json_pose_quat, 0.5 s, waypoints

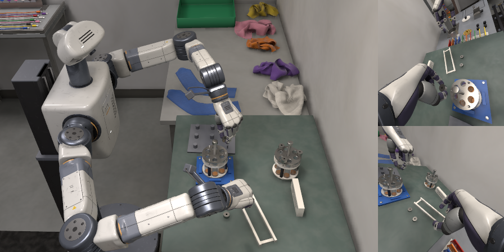R 560 -375 182, 0 31 -95, 82 55 18, 23, tips 15 20 124, 15 73 125, 7 44 74, -10 40 66, -22 39 59. L 544 -93 170, -1 0 -100, -56 83 1, 7, tips 15 -31 124, 16 -62 125, 7 -45 65, -10 -41 58, -22 -41 52. Camera 495 -1081 1069, -6 76 -65, 100 4 -4
{"right": {"position": [0.560, -0.375, 0.182], "rotation": [0.070, -0.456, -0.876, -0.138], "gripper": 0.023, "thumb": [0.015, 0.020, 0.124], "index": [0.015, 0.073, 0.125], "middle": [0.007, 0.044, 0.074], "ring": [-0.010, 0.040, 0.066], "little": [-0.022, 0.039, 0.059]}, "left": {"position": [0.544, -0.093, 0.170], "rotation": [0.003, 0.292, -0.956, -0.004], "gripper": 0.007, "thumb": [0.015, -0.031, 0.124], "index": [0.016, -0.062, 0.125], "middle": [0.007, -0.045, 0.065], "ring": [-0.010, -0.041, 0.058], "little": [-0.022, -0.041, 0.052]}}

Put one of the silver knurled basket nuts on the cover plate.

{"right": {"position": [0.559, -0.375, 0.183], "gripper": 0.024, "index": [0.015, 0.073, 0.126], "ring": [-0.010, 0.041, 0.066]}, "left": {"position": [0.549, -0.095, 0.131], "rotation": [-0.001, 0.288, -0.958, 0.001], "gripper": 0.000, "thumb": [0.016, -0.037, 0.123], "index": [0.017, -0.056, 0.124], "ring": [-0.010, -0.042, 0.058], "little": [-0.021, -0.041, 0.052]}}
